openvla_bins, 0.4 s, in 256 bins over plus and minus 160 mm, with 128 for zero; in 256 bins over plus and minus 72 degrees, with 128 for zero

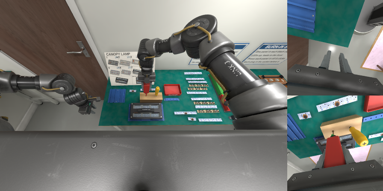R 20 -52 694, 0 72 69, 100 -1 1, 42. L -351 103 674, 0 48 88, 1 88 -48, 27. Base. Camera 782, 0 -48 -88

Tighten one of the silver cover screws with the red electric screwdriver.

133 119 90 128 129 130 74 128 128 128 128 128 128 63 128 128 128
